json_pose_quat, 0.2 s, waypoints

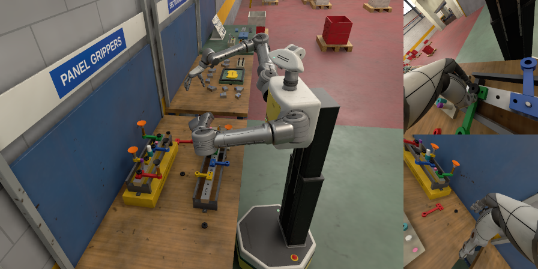R 502 -551 332, 0 0 -100, 98 20 0, 104, tips 9 -10 133, 25 112 135, 7 113 135, -11 113 131. L 410 -150 110, 1 -2 -100, 87 50 0, 9, tips 16 -34 133, 16 -70 135, 7 -48 68, -11 -46 60. Base. Camera 499 1126 1134, -1 -81 -58, -100 5 -5
{"right": {"position": [0.502, -0.551, 0.332], "rotation": [0.001, -0.632, -0.775, 0.000], "gripper": 0.104, "thumb": [0.009, -0.010, 0.133], "index": [0.025, 0.112, 0.135], "middle": [0.007, 0.113, 0.135], "ring": [-0.011, 0.113, 0.131]}, "left": {"position": [0.410, -0.150, 0.110], "rotation": [0.007, 0.500, 0.866, -0.005], "gripper": 0.009, "thumb": [0.016, -0.034, 0.133], "index": [0.016, -0.070, 0.135], "middle": [0.007, -0.048, 0.068], "ring": [-0.011, -0.046, 0.060]}, "base": [0.000, 0.000, 0.000]}

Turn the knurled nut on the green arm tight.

{"right": {"position": [0.500, -0.551, 0.333]}, "left": {"position": [0.406, -0.147, 0.110], "rotation": [0.001, 0.723, 0.691, 0.001], "gripper": 0.000, "thumb": [0.020, -0.071, 0.116], "index": [0.025, -0.029, 0.114], "ring": [-0.011, -0.045, 0.061]}}
